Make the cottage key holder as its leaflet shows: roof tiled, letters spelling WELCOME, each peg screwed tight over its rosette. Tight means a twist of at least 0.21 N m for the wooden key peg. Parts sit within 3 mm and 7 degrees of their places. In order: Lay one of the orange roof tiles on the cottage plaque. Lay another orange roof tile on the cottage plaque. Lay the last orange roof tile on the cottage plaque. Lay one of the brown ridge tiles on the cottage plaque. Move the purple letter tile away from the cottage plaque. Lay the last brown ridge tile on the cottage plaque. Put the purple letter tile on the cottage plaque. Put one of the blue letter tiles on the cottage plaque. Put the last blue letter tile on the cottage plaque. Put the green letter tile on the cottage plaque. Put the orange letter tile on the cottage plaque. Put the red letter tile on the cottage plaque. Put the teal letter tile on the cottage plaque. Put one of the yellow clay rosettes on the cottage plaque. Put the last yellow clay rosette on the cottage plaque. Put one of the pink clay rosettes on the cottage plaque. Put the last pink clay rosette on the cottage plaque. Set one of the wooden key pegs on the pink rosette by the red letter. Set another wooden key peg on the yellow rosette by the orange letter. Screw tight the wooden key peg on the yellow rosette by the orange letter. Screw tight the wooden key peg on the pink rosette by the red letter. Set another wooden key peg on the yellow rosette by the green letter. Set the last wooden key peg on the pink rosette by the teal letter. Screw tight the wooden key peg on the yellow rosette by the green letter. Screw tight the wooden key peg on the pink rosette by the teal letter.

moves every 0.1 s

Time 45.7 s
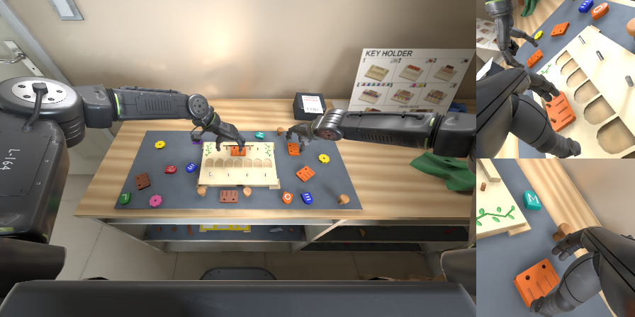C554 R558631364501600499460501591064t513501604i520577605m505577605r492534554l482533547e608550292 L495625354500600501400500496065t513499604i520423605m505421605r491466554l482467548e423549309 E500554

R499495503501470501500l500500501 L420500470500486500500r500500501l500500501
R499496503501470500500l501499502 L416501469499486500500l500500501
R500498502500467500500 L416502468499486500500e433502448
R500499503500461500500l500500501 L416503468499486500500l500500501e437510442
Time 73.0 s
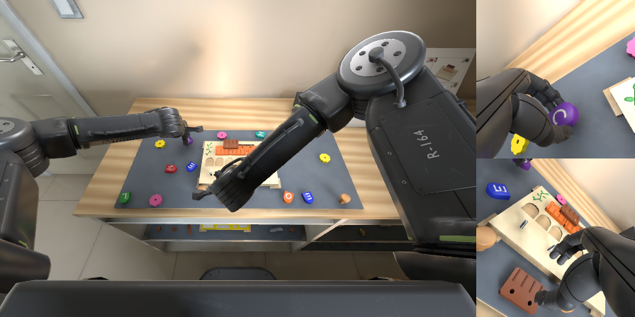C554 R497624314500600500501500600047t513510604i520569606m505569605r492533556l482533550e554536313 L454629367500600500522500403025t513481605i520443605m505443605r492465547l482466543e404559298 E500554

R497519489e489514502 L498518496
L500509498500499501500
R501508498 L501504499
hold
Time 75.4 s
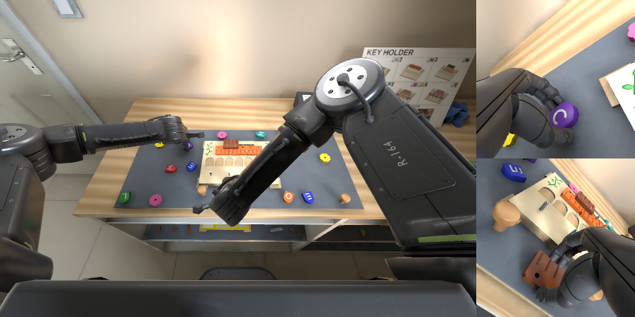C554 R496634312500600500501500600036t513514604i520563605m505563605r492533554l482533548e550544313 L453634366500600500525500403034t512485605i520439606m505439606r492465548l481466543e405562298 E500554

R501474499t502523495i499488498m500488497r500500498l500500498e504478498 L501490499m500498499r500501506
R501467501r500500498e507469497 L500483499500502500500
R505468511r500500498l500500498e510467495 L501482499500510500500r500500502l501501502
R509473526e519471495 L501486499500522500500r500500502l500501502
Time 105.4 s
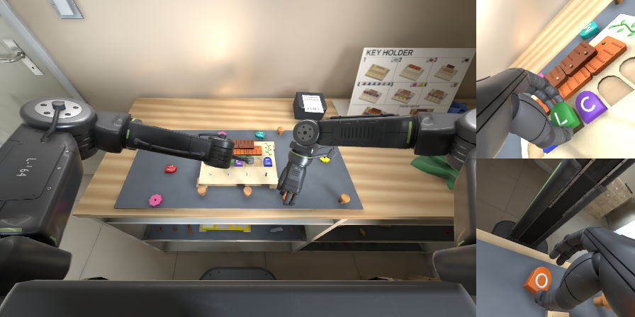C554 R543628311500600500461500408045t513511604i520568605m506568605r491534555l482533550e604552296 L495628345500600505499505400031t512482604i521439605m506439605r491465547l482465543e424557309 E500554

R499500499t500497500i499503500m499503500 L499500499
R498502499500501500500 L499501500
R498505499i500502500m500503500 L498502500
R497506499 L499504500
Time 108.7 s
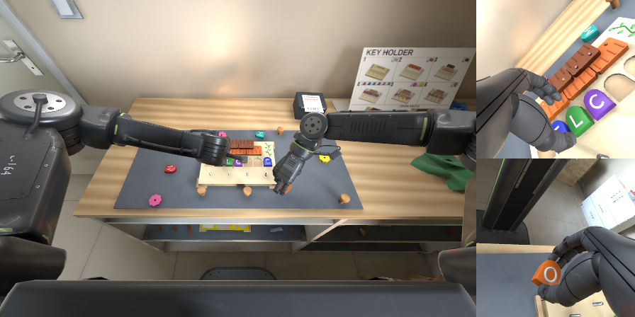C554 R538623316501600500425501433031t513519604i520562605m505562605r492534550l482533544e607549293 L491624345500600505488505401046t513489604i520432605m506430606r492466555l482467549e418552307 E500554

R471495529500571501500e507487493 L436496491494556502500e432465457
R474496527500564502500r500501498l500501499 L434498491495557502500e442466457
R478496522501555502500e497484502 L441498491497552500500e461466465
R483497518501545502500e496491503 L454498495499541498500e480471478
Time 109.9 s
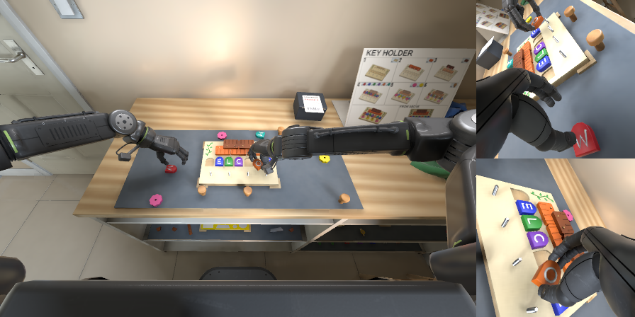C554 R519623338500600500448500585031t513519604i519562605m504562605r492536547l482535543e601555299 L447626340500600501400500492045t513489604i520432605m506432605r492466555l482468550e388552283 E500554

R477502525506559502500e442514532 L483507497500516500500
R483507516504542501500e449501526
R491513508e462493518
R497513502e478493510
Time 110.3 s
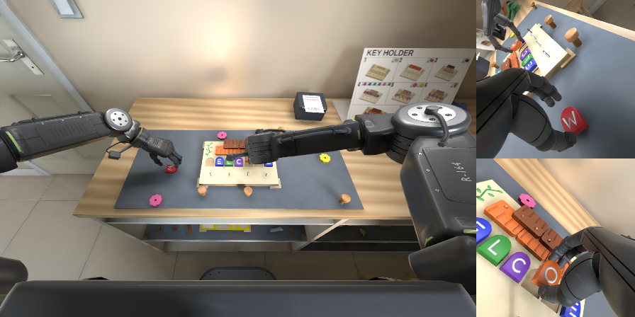C554 R513625345499600504499496600031t513519604i519562605m504562605r492536547l482535543e586558307 L443628339500600500400500506045t513489604i520432605m506432605r492466555l482468550e389554283 E500554

R501509500501503499500
hold
Rt500521493m501490497r500501500
hold
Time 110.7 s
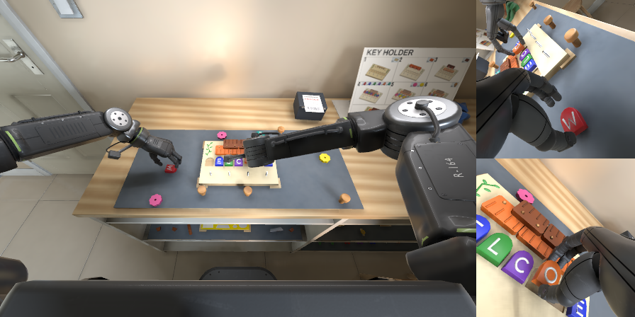C554 R513627345500600505502495600031t512519604i520562605m505562605r492536547l482535543e583557308 L443628339500600500400500506045t513489604i520432605m506432605r492466555l482468550e389554283 E500554

hold
hold
hold
R501500499t503522494 L502499499
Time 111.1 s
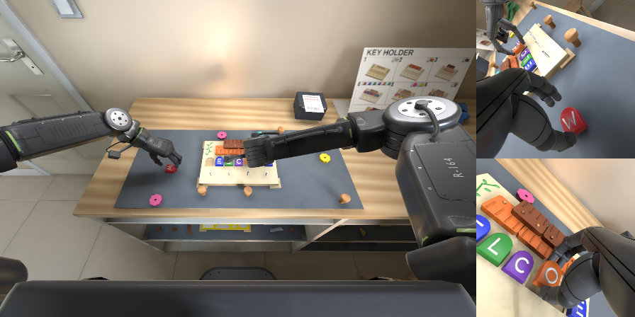C554 R513627345500600505502495600031t510518604i520562605m506562605r492536547l482535543e583557308 L443628339500600500400500506045t513489604i520432605m506432605r492466555l482468550e389554283 E500554

hold
L502500499
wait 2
L501499499
hold
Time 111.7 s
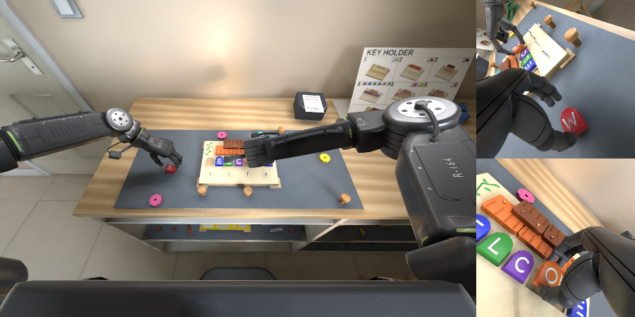C554 R513627345500600505502495600031t511518604i520562605m506562605r492536547l482535543e583557308 L443628339500600500400500506045t513489604i520432605m506432605r492466555l482468550e389554283 E500554

Rt504522494 L501499499t500504500i500497500m500497500
R501500498500502500500 L501501499500501500500
R501500497500503500500e495496502 L501504498499502500500t500503500
R500502497e493494503 L501506498
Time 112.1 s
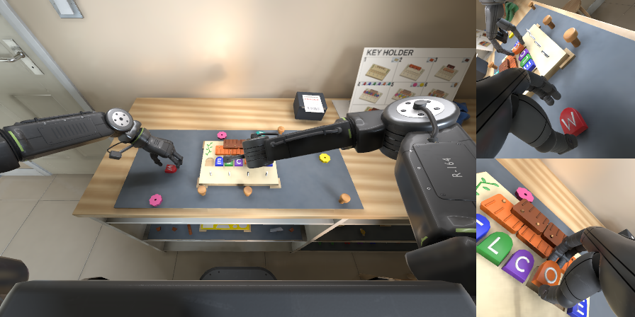C554 R513627345500600505504495600031t512518604i520562605m506562605r492536547l482535543e582557309 L443629339500600500400500507051t513492604i520429605m506429605r492466555l482468550e389554284 E500554

R500504498e493493503 L501506498500502500500
R501506498e495497502 L501506498
R501506499 L501505499
R501506499 L501506499
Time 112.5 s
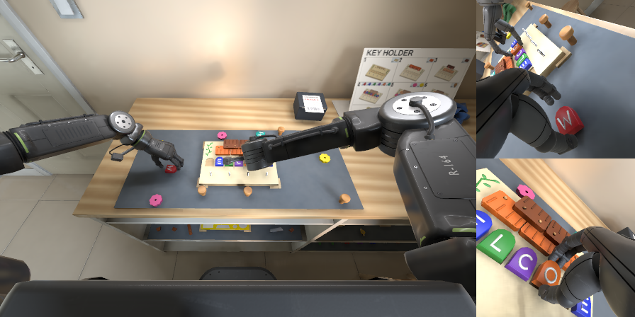C554 R513629344500600505505495600031t512518604i520562605m506562605r492536547l482535543e581555309 L443631339500600500400500508051t513492604i520429605m506429605r492466555l482468550e390555284 E500554

R501505499 L501506499
L501506499
L501505499
L500503499
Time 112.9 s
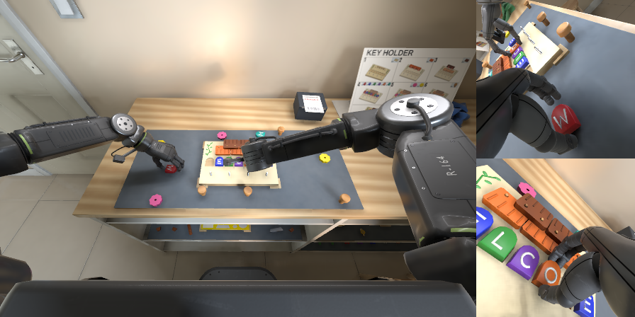C554 R513631344500600505505495600031t512518604i520562605m506562605r492536547l482535543e581556309 L443634339500600500400500508051t513492604i520429605m506429605r492466555l482468550e390557285 E500554

hold
hold
hold
Rt503520495i499489498m499491498 Lt500498500i500501500m500501500
R501500499501499500500t501509498i500495499m500496499 L501499500t500492500i500507500m500507500
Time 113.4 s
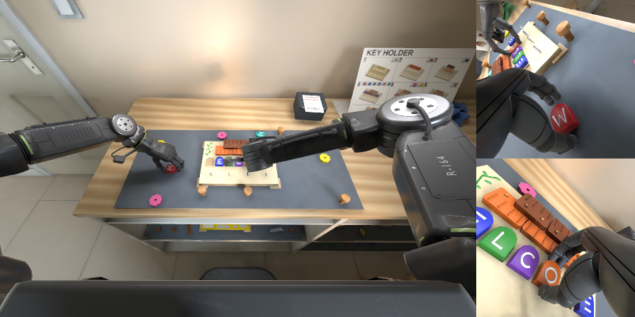C554 R513631344500600505505495600031t512518604i520562605m505562605r492536547l482535543e581556309 L443634339500600500400500508049t513491604i520430605m506430605r492466555l482468550e390557285 E500554

Rt500499500i500501500m501500500 Lt500487500i500512500m500512500
R501500499501500501500t500499500m500501500 Lt500488500i500512500m500512500
R501500499500501501500t500498500i499501500m500502500 Lt500497500i500501500m500502500
Rt500498500i500502500m500502500 Lt501489498i500503499m499503498r500500498l501499499
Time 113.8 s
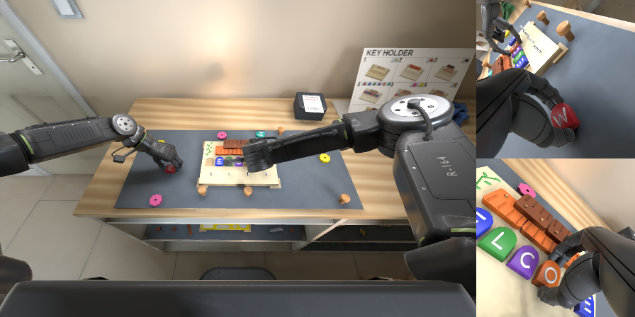C554 R513631345500600506505494600035t512516604i520564605m506563605r492536547l482535543e581556309 L443634340500600500400500508034t513484605i520438606m506438606r492466555l482467550e390557285 E500554

Rt500496500i500504500m500504500 L501497499t502480495i499507498m499507497l501499498
Rt500493500i500505500m500506500r500499504l500500502 L503493499500498501500t502479494i499510498m499510497r500500497
R501496499i500503500m500507500r500499503l500499503 L510487501500488501500t502478493i499513497m500512496l501500498e498489499
R501491499t500494500i500503500m500508500r500498505l500498505 L519482503500475501500t501479494r500500498l500500498e496482497
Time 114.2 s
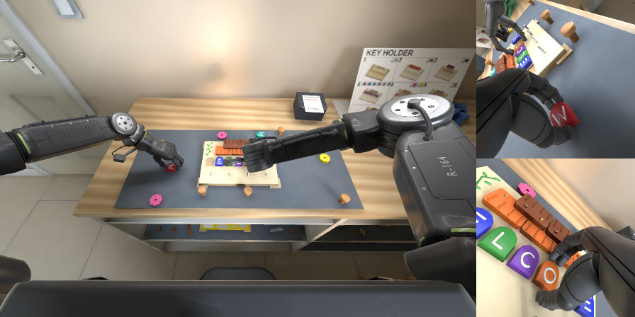C554 R513630344500600505505495600044t512510604i520567605m506567605r492535550l482534545e581556309 L444632340499600500400499502031t513481604i520438605m505438605r492466552l483467547e390556285 E500554

R501483500t500498501r500500503l500499503 L528480504500463501500r500500498
R501478502500498500500t500501501i501500500m499505501r499501503l500500503e501479501 L532479504500456500500r500500498l500500498
R505477511500489500500i500499500r500500502 L532483503501458499500e501481502
R510481522499477499500m500497500 L528488502501464498500r500500498l500499498e503489504
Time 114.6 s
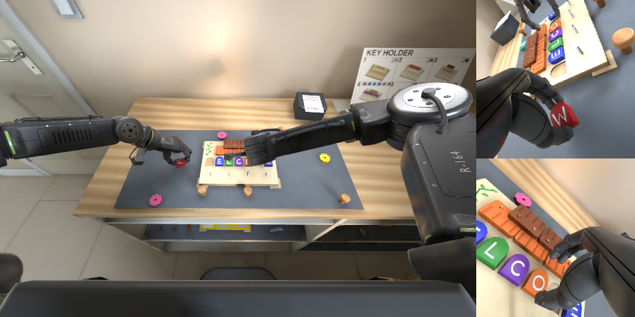C554 R513624346500600505499495600047t512510605i520568605m505572606r492535554l482533549e582551309 L453626341498600500410498457031t512482604i520439605m505438605r492466550l482467545e389548284 E500554

R516488537496461499500l501500501 L525494502501470498500e503500504
R519494547495450498500r500499501 L523497502501472499500e504506506
R519495548496449499500m500498500e508479495 L524499503501469499500t502478494r500499498l500499499
R517494544499456501500l500499501e502489498 L527499503502464499500
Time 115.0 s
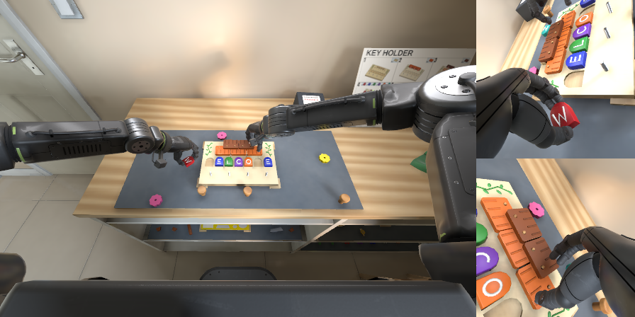C554 R519623359502600498450502586045t512511605i520568605m505568605r492534555l482533550e587543307 L461626342499600499428499430031t512482604i520439605m505438605r492466548l482465543e390549285 E500554

R512493535501466502500r500500501e500502500 L533500504504454498500
R510495528502473502500e501516501 L539500506506446498500
R509497525502476501500 L540500508506444498500
R510500524502475501500 L537501507505450498500m500511497r500499499e547524538
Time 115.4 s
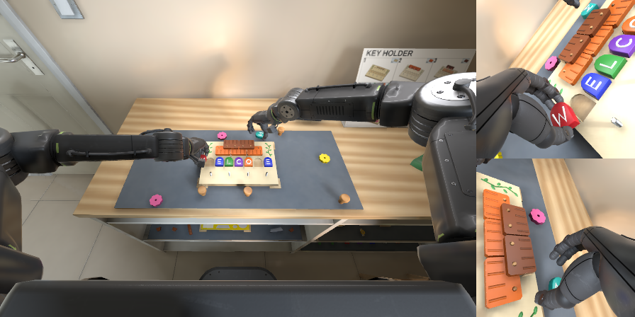C554 R522621369501600499427501569044t512510605i520568605m505568605r492534555l482532550e588546307 L471626344500600502469502405031t512482604i520439605m505438605r492465548l482465543e398558293 E500554

R511501527501472500500 L526503504504466499500
R512502529501469500500 L514505501
R510506526500470501500
R507512520501474501500
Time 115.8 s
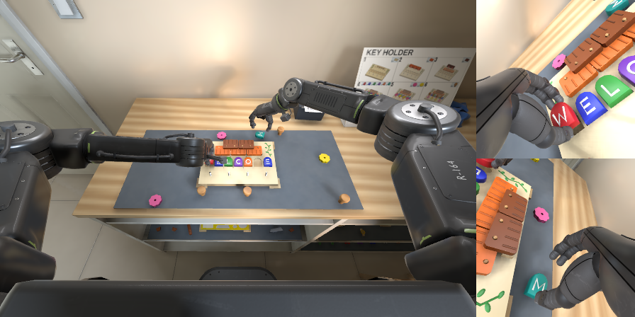C554 R525622379500600499408500539044t512511605i520568605m505567605r492534555l482532550e582558308 L477627345500600505499505400031t512482604i520439605m506438605r492464547l482465543e407562299 E500554

R504517511501483501500
R502519505
R501514501
L500499499
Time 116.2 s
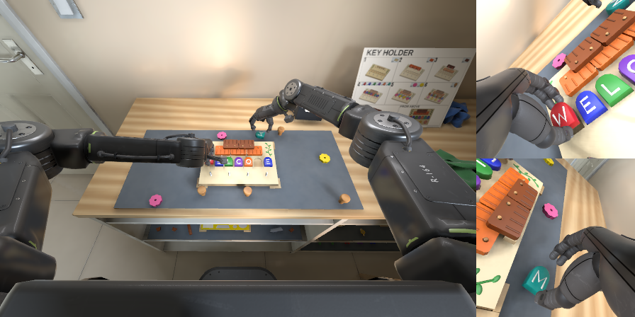C554 R526628381499600500404499528044t512511605i520568605m505567605r492534555l482532550e574565309 L477627345500600505499505400031t512482604i520439605m506438605r492464547l482465543e407562300 E500554

hold
R500500498
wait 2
R500500498t500497500i500503500m500504500 L500500499
R500502498499501500500 L499501499
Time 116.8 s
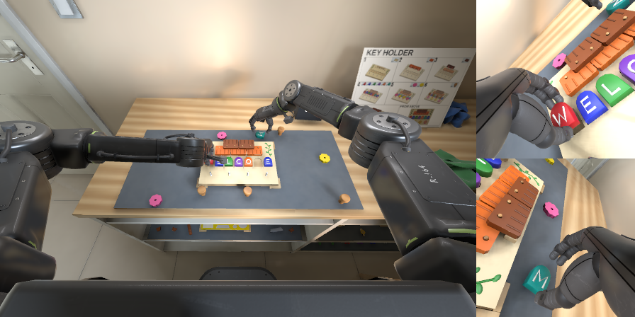C554 R526629381500600501404500528045t512510605i520568605m505568605r492534555l482532550e574566309 L477627345500600505499505400031t512482604i520439605m506438605r492464547l482465543e407562300 E500554

R499504499i500503500m500503500 L499502498500500499500
R499505499 L499504498t503478494
R499506499500501499500 L499505499
R499506498 L500505499
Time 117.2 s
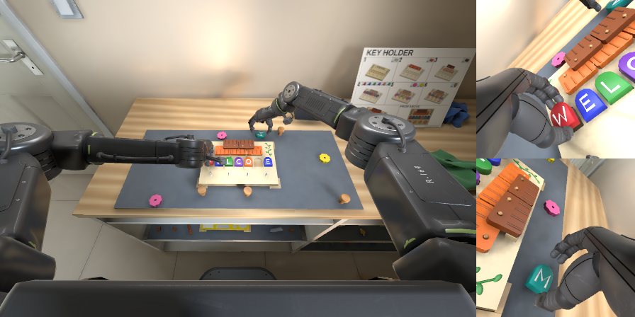C554 R526630381500600499404500529051t512508605i520571605m505571605r492534555l482532550e572567310 L477629345500600505499505400031t513482604i520439605m506438605r492464547l482465543e407563299 E500554

R499506498 L500505499
R500506498 L501505499
R500506498 L500504499
R501506498
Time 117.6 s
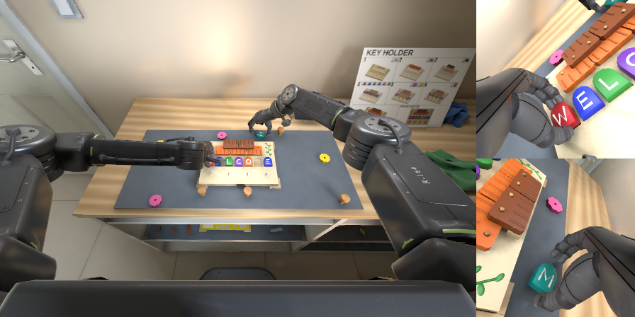C554 R526633381500600500405501530051t512508605i520571605m505571605r492534555l482532550e571568310 L477630345500600505499505400031t513482604i520439605m506439605r492464547l482465543e407564299 E500554

R500505498
hold
hold
hold
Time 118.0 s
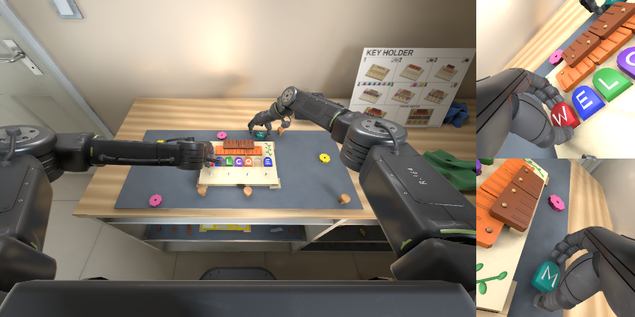C554 R526634381500600500405501530051t512508605i520571605m505571605r492534555l482532550e571569310 L477631345501600505499505400031t513482604i520439605m506439605r492464547l482465543e407564299 E500554

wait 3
R500498498
hold
hold
R500499498
hold
hold
R500499497500500501500t501504500i500495500m500494500 L501500499500499501500t501489498i499506499m500506499
R500499497501500501500t501509500i500489500m500489500 L501500499500498501500t499500500i500501500m500501500
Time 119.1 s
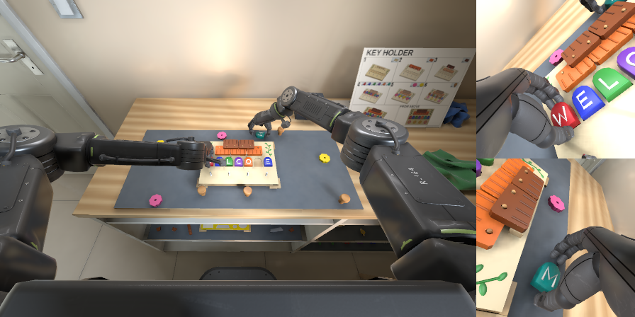C554 R526634381500600500405500530046t512510605i520568605m505568605r492534555l482532550e571569309 L477631345500600505499505400032t513482604i520438605m506438605r492464547l482465543e407564299 E500554

Rt500510500i500488500m500488500 Lt500501500i500499500m500499500
Rt500510500i500495500m500495500 L500500499500500500500t500501500i500498500m500498500
Rt500500499i500497500 Lt501502500i500498500m500498500
R500498498t501508498i500496499m500496498r500500499l500501499 Lt501503500i500497500m500498500
